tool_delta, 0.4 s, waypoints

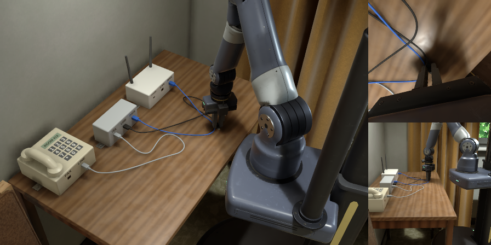R 139 1045 1093, 0 100 -1, 97 0 25, 12. Camera 1842, 1 69 72, 100 -2 0

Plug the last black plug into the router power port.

R516476453500501552490
